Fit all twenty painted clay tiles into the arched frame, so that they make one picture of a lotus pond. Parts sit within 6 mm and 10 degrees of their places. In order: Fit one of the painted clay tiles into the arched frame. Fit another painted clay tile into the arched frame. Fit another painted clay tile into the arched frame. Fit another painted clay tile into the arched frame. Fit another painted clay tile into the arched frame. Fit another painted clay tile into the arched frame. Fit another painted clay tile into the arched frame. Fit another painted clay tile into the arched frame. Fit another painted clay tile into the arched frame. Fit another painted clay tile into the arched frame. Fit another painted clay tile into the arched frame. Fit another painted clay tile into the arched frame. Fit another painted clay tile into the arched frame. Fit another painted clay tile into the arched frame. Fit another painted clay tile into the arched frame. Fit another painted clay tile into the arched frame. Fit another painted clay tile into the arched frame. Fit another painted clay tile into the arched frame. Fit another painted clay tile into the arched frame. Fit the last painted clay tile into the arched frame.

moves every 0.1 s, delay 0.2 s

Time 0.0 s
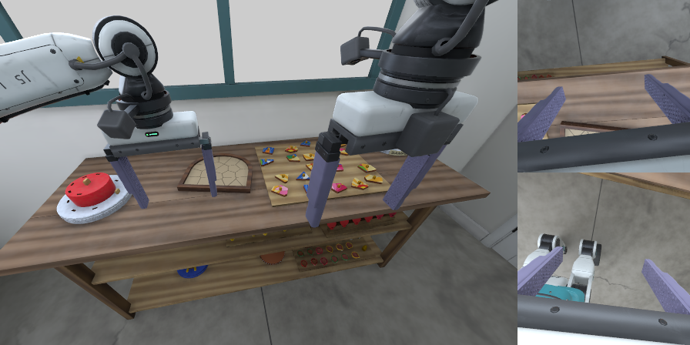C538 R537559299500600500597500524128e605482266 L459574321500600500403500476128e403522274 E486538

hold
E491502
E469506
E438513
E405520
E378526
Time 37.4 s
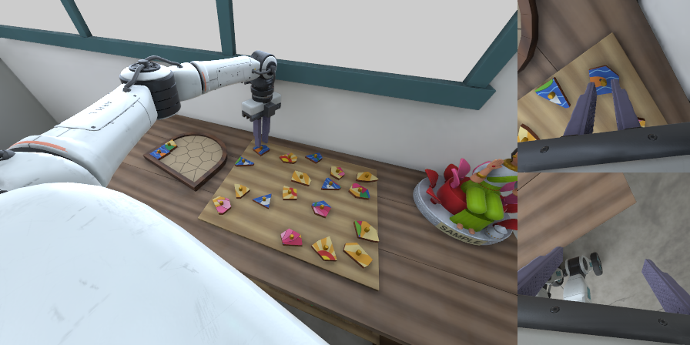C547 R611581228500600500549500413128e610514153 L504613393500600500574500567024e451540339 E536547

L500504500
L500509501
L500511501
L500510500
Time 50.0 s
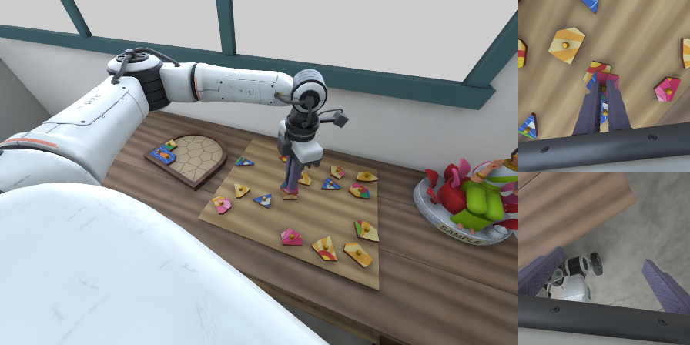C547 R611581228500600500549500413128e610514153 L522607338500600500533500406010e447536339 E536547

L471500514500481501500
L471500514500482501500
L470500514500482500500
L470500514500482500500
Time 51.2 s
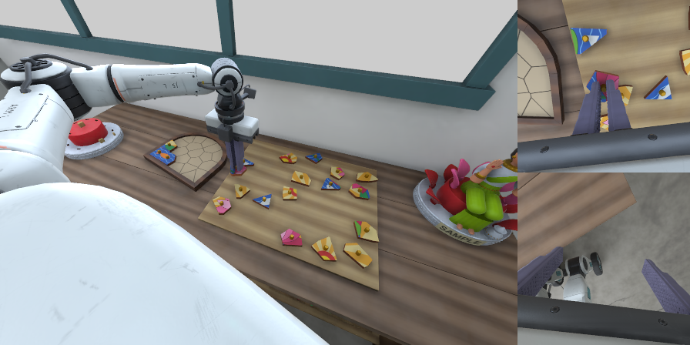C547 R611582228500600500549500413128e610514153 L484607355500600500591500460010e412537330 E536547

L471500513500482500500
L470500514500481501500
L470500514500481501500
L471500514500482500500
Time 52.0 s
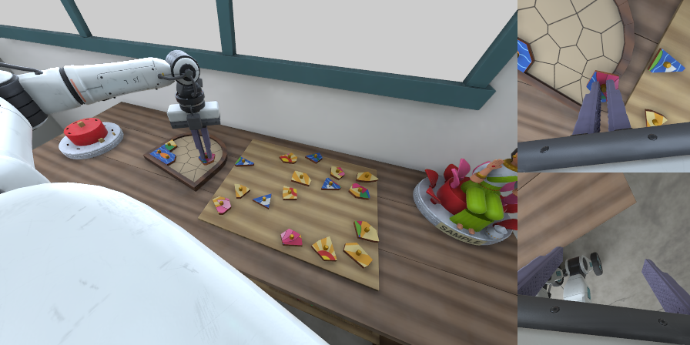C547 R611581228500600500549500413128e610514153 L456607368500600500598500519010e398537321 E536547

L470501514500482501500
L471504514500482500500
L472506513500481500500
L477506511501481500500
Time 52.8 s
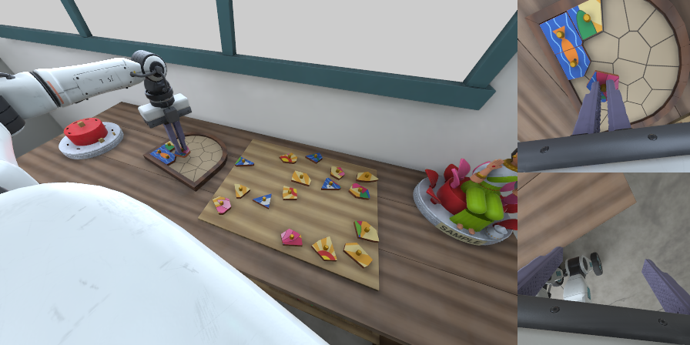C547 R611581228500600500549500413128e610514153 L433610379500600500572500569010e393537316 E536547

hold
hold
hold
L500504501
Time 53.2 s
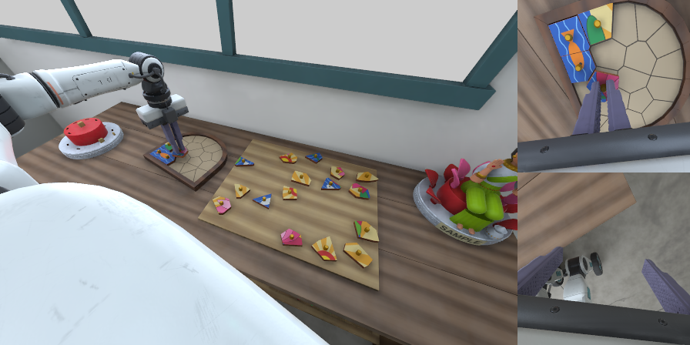C547 R611581228500600500549500413128e610514153 L431611380500600500567500574010e393537316 E536547

L500509501
L500512500
L500511500
L500508500
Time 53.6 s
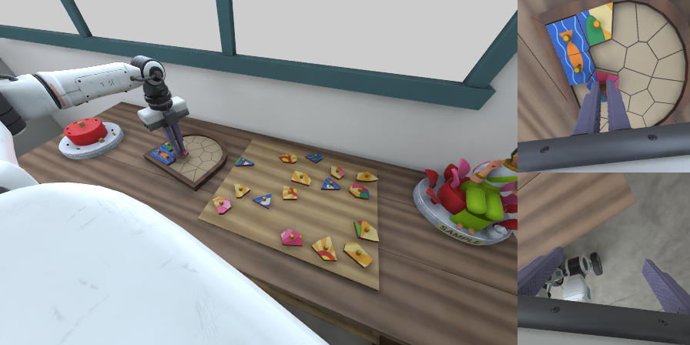C547 R611581228500600500549500413128e610514153 L431613380500600500567500574010e393538316 E536547

L500506500
L501504500
L500503500
hold
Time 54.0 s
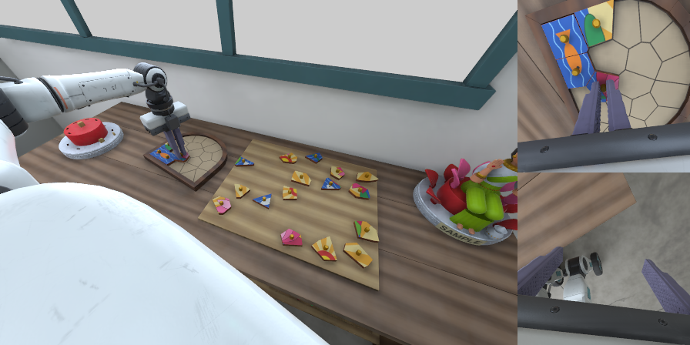C547 R611581228500600500549500413128e610514153 L431617380500600500568500574010e393538316 E536547

hold
L500501499500500500514
hold
hold
hold
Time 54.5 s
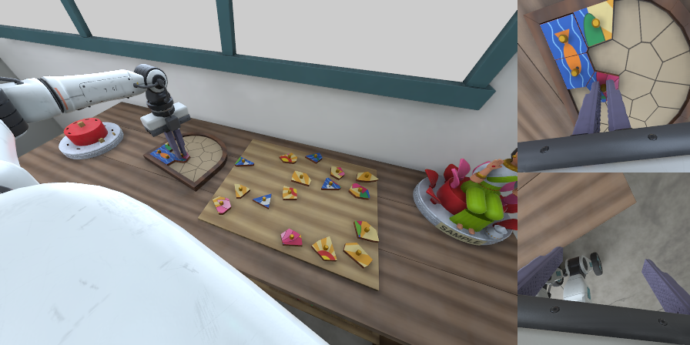C547 R611581228500600500549500413128e610514153 L431618380500600500568500574010e393538316 E536547

hold
hold
L500492501
L501485500
L505484497500502500500
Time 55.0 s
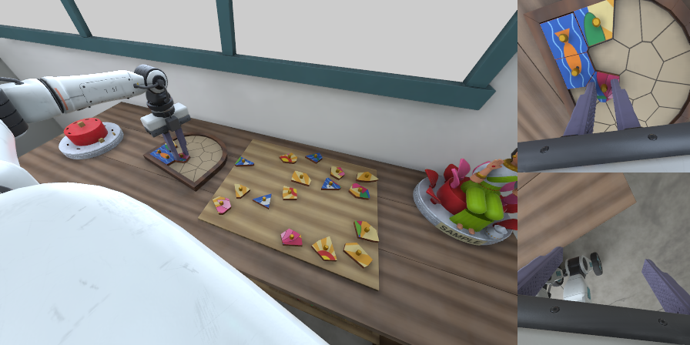C547 R611581228500600500549500413128e610514153 L431618380500600500568500574024e393538316 E536547

L510486493500505500500
L518489486500509500500
L527492479500513500500
L535496474500514500500
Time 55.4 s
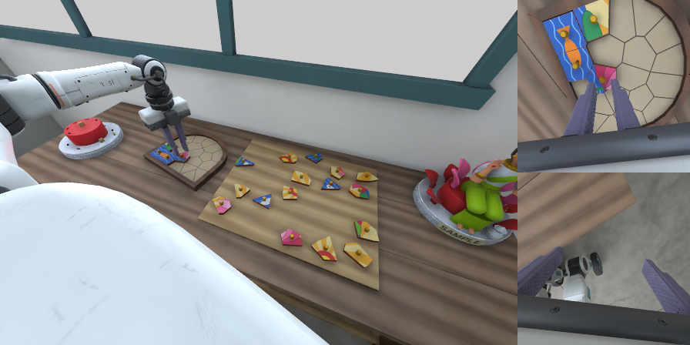C547 R611581228500600500549500413128e610514153 L433611379500600500570500571024e393538316 E536547

L541499470499514500500
L543500467499514500500
Re500501500 L544500467500515500500e510498510
L544500468500515499500
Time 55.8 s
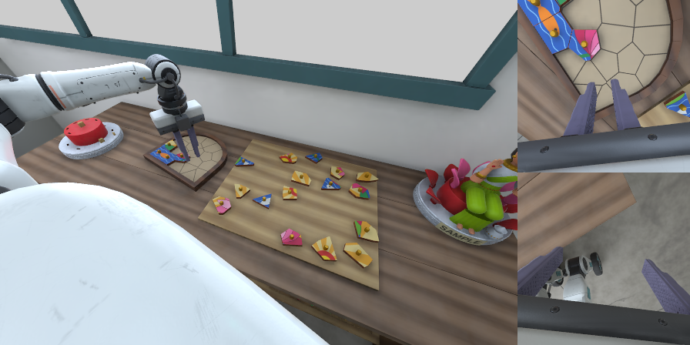C547 R611581228500600500549500413128e610514153 L448609368500600500583500555024e393538316 E536547

L544500468499514499500
L543501467499514500500
L543500467499514500500
L544500468499514500500
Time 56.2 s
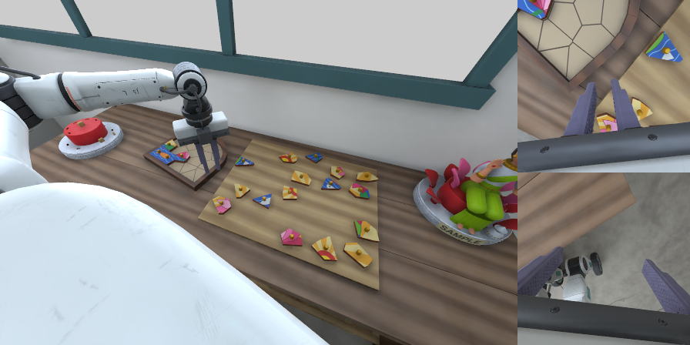C547 R611581228500600500549500413128e610514153 L467609353500600501593500536024e399537321 E536547

L544500468499514499500e533498521
L543500468500515499500e536496519
L543499468500514499500
L544500467499514500500
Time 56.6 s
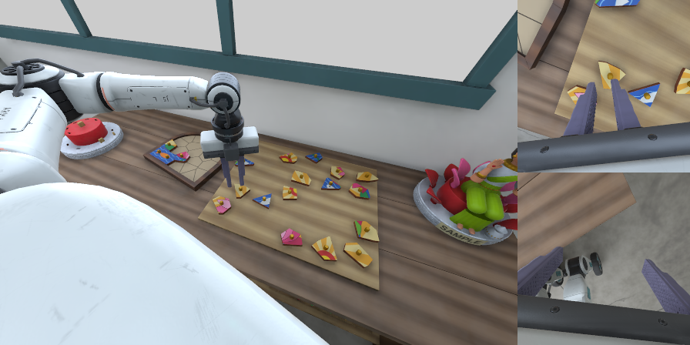C547 R611581228500600500549500413128e610514153 L486609339500600500599500515024e412537330 E536547

L544500467499514500500
L543500468500514499500
L543500468500515499500e550498508
L544501468500515499500
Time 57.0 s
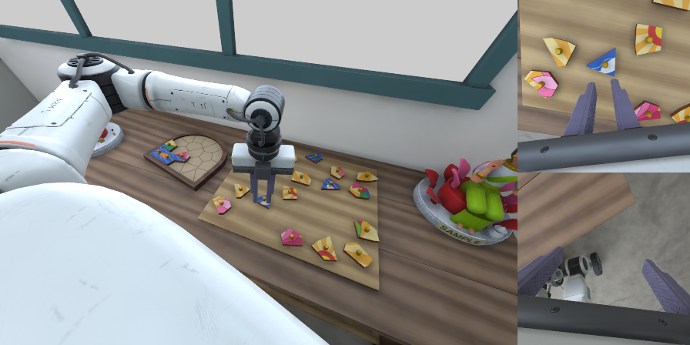C547 R611581228500600500549500413128e610514153 L505609324499600500600501493024e432537338 E536547

L544503468500514499500
L542505468499514500500
L540506470499514500500
L535506474500514499500
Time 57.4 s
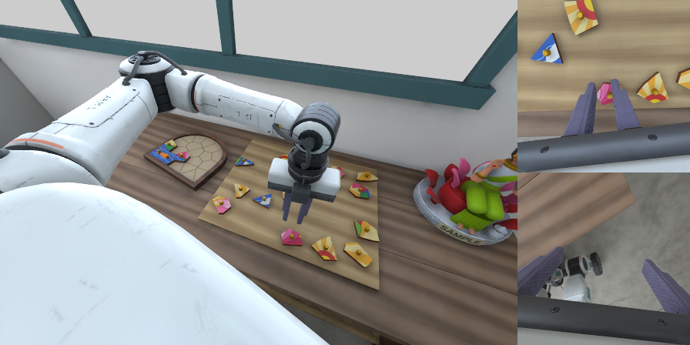C547 R611581228500600500549500413128e610514153 L525610310500600500596500471024e456537339 E536547

L527506480500513499500
L517505488500510499500
L509503494500506499500
L504502497
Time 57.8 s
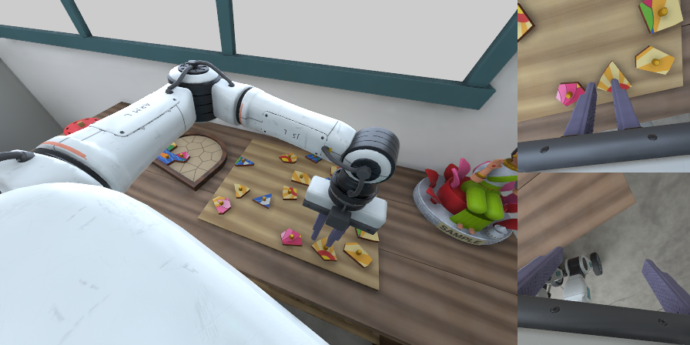C547 R611581228500600500549500413128e610514153 L540612299499600500587501451024e475539335 E536547

hold
hold
hold
L500504500
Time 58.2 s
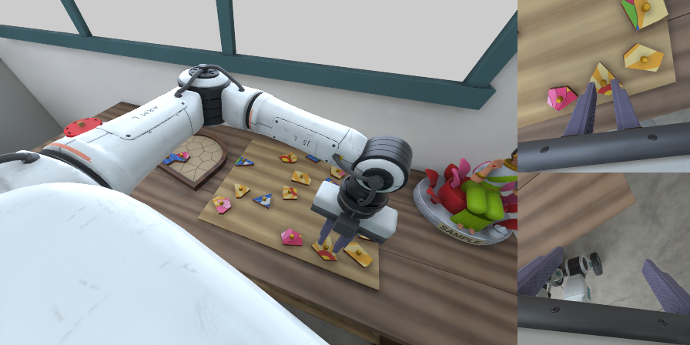C547 R611581228500600500549500413128e610514153 L542613297500600500584500447024e477540334 E536547

L500508500
L501510500
L501510500
L500507500
L500503500500500500483
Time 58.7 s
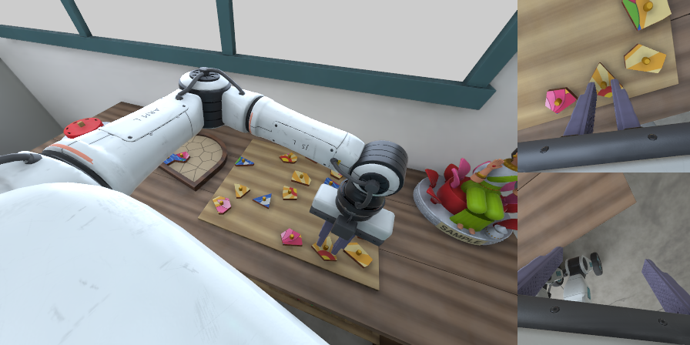C547 R611581228500600500549500413128e610514153 L542616297500600500585500447024e477542334 E536547

L500502500
L500503500
hold
hold
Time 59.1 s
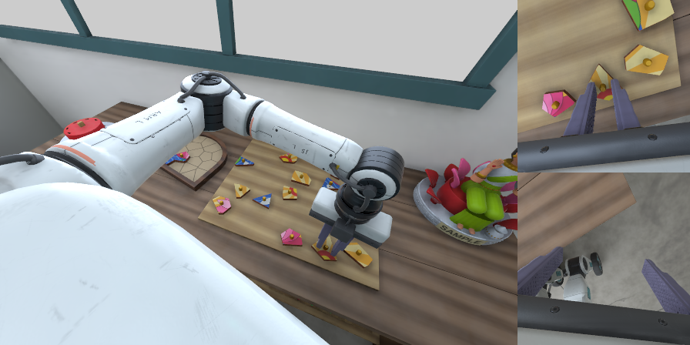C547 R611581228500600500549500413128e610514153 L543618297500600500585500447024e478543334 E536547

hold
hold
L500494500500500500496
L499487501500501500500
L496483504500502500500
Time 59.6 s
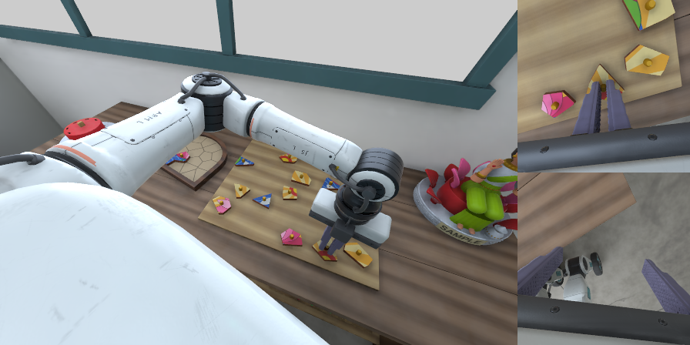C547 R611581228500600500549500413128e610514153 L543619297500600500585500447010e478543334 E536547

L492483509500504500500
L485484518500507500500
L477486526500510500500
L470489534500511500500
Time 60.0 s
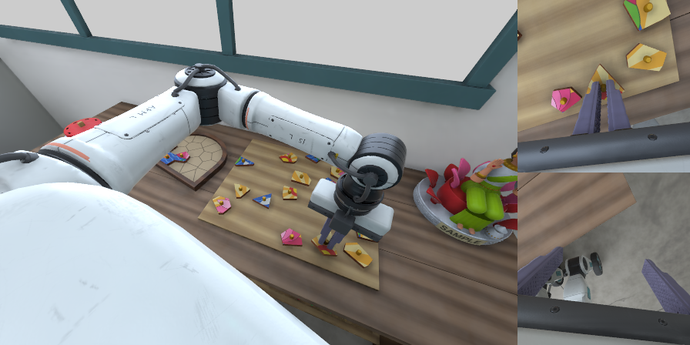C547 R611581228500600500549500413128e610514153 L541612299500600500583500444010e475540335 E536547

L466492539500511501500e455493509
L464495541500511501500e452492505
L464498542500511500500
L464500542500511500500
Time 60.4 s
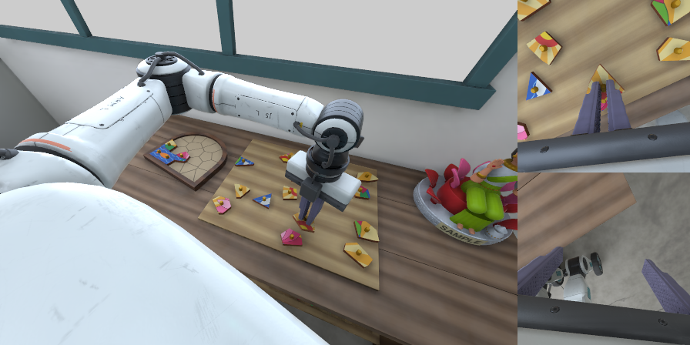C547 R611581228500600500549500413128e610514153 L528608313500600500573500431010e458537339 E536547

L464500541500511501500
L464500541501511501500
L464500542501511501500
L464500542500511500500
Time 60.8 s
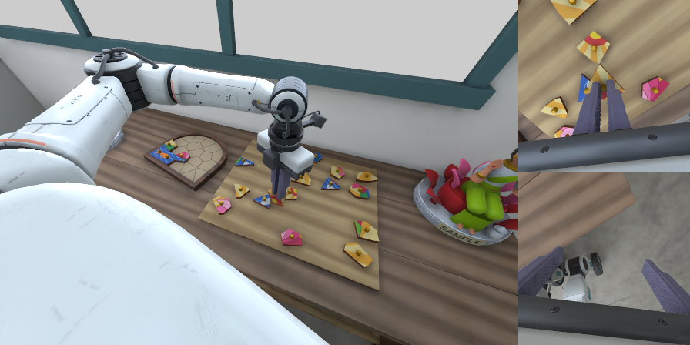C547 R611581228500600500549500413128e610514153 L513607331500600499560499420010e438536339 E536547

L465500542500511500500
L464500541501511500500
L464500541501511501500
L464500542501511501500
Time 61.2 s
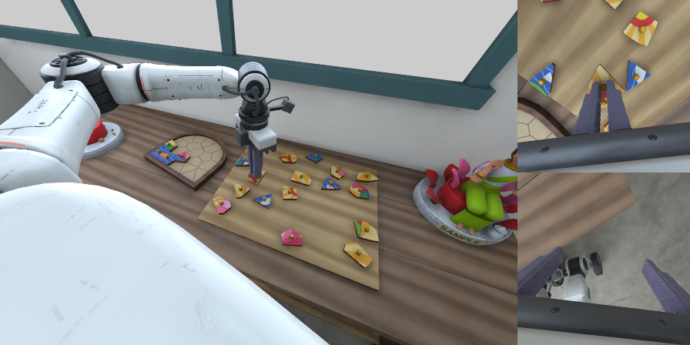C547 R611581228500600500549500413128e610514153 L497607350501600499546499411010e423537335 E536547

L464500542500511500500e487497495
L464500542500511500500
L464500542501511500500
L464501541501512500500
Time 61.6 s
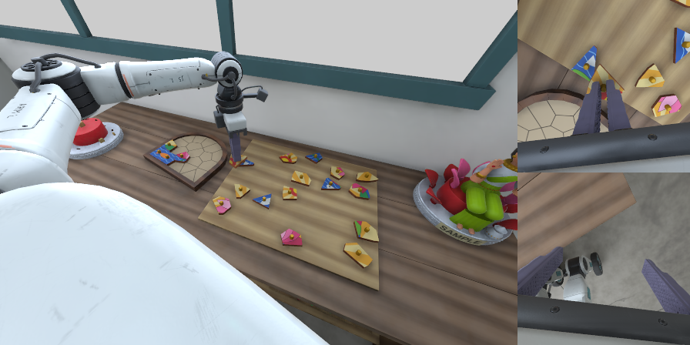C547 R611581228500600500549500413128e610514153 L481608368500600499531499405010e415537332 E536547

L465501541501512500500
L465503541501511501500
L467506540501511501500
L472506534501511501500
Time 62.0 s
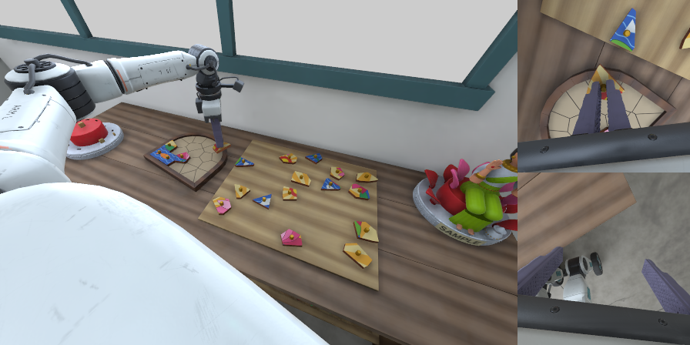C547 R611582228500600500549500413128e610514153 L465608387501600499514499401010e414537331 E536547

L479505526501511500500
L487504517501508500500
L493504510501505501500
L497502504
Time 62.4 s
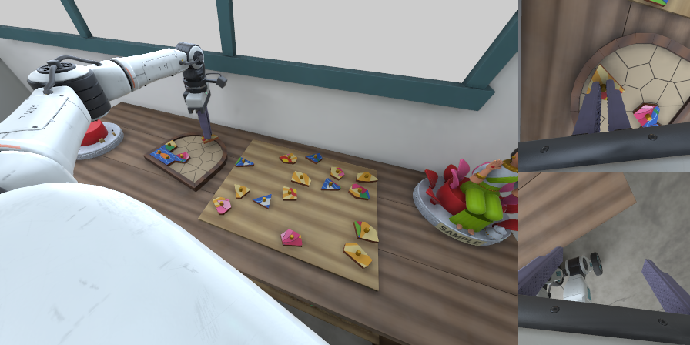C547 R611582228500600500549500413128e610514153 L452610401501600499498499400010e420539334 E536547

hold
hold
L500505500
L499510501
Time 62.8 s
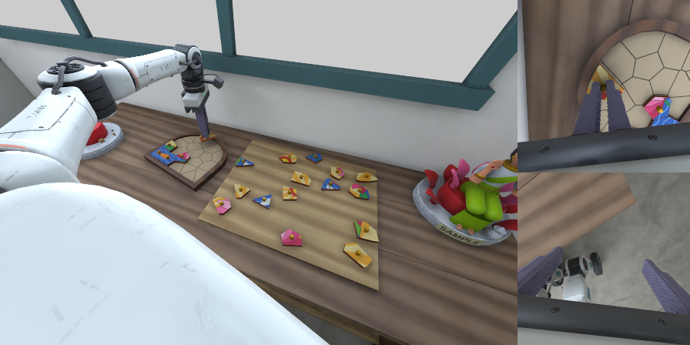C547 R611582228500600500549500413128e610514153 L450611404500600500494500400010e422539334 E536547

L499512501
L500510500
L501508500
L501506500
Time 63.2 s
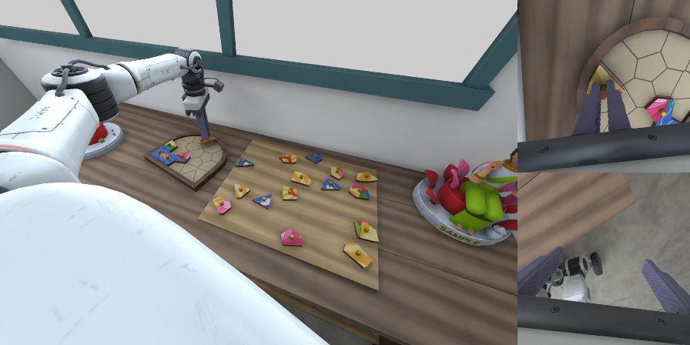C547 R611582228500600500549500413128e610514153 L450615404500600500494500400010e422541335 E536547

L501504501
L500503501
L500502500
hold
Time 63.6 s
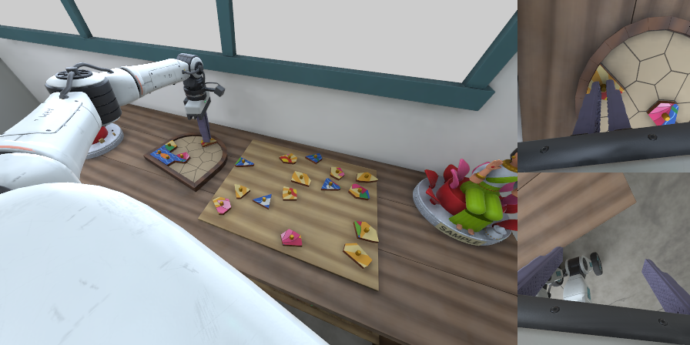C547 R611582228500600500549500413128e610514153 L450618404500600500494500400010e423542335 E536547

hold
L500501500500500500514
hold
hold
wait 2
